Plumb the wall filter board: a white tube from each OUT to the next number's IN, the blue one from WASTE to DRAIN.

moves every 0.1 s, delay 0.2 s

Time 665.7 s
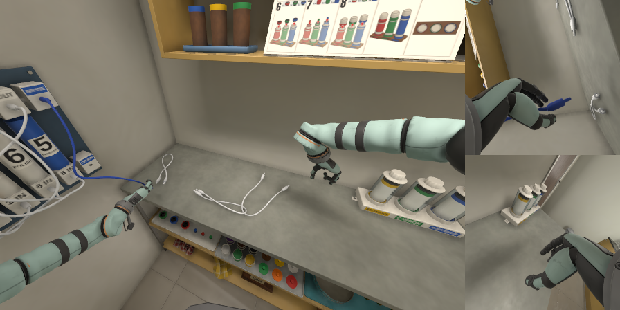C537 R583603348500599513591505459032t513509605i513570605m506537562e595531292 L402634367469528591420544459026t513480604i518442605m503441605e380592258 E508536

Lt499496500i500505500m500505500
Lt499496500i500505500m500505500
Li500505500m500505500
Lt500496500i500505500m500505500
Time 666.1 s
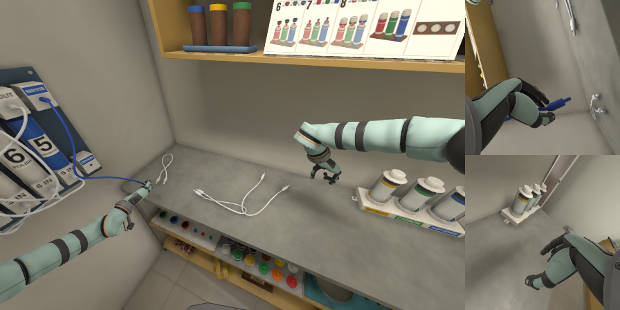C537 R583603348500599513591505459032t513509605i513570605m506537562e595531292 L402634367469528591420544459016t513476604i518447605m503447605e380592258 E508536

Lt500496500i500505500m500505500
Lt500498500m500505500
Lt500501500i500500499m500505500
Lt501494498i500505498m500501499
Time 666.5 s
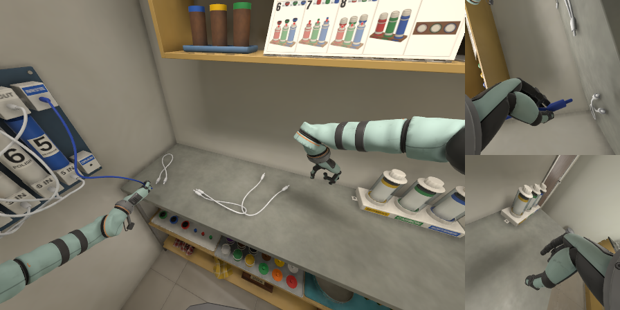C537 R583603348500599513591505459032t513509605i513570605m506537562e595531292 L402634367469528591420544459007t512473605i518452606m503454605e380592258 E508536

Lt502487496i499509497m500503498
Lt502481493i499513495m500504497
Lt502481494i499513495
Li499513495
